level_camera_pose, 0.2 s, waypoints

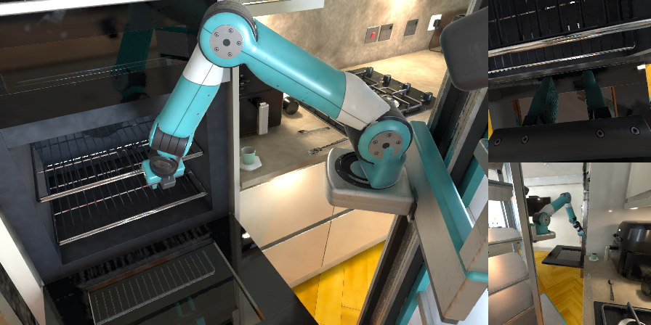R -224 592 744, -28 82 50, 87 0 48, 34. Camera 704, 0 59 81, 100 0 0
R444648436472582550587500548034

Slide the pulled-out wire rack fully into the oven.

R450644425474585547587500548066
